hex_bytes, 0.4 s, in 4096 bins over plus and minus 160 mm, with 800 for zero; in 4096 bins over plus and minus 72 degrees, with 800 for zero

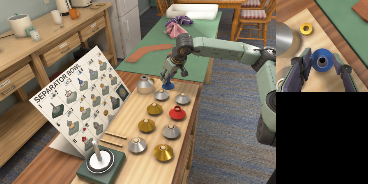R 101 581 862, -23 89 38, 85 0 53, 46. Base. Camera 648, -6 61 79, 100 9 0

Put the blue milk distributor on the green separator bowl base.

7F48008288008008009E8800800800
